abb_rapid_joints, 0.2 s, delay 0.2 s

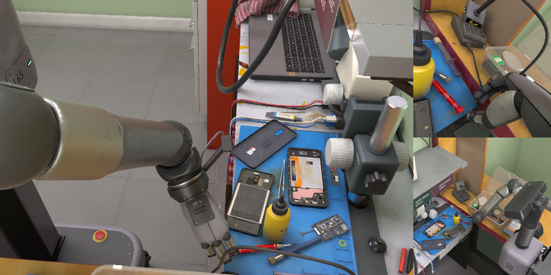R joints 114 36 36 117 55 72 -17, 488 -182 63, 26 12 -96, 39 -92 -1, 22, tips 12 22 105, 20 56 105, 5 56 105, -9 34 55. Torso joints 741. Camera 487 -531 654, -6 71 -70, 100 9 0
MoveAbsJ [113.9,36.3,36.3,117.0,54.8,71.8,-17.0], vmax, fine, tool0;
g_MoveTo 21.6;
Set_thumb [12.3,22.1,104.7];
Set_index [19.7,56.1,105.1];
Set_middle [5.4,56.4,105.2];
Set_ring [-8.6,33.5,55.1];
Set_torso [740.9];

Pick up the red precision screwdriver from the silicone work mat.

MoveAbsJ [105.3,24.2,41.6,93.5,76.7,76.1,-31.2], vmax, fine, tool0;
g_MoveTo 21.8;
Set_thumb [12.2,21.8,104.7];
Set_index [19.7,56.2,105.1];
Set_middle [5.4,56.2,105.5];
Set_ring [-8.6,33.6,55.4];
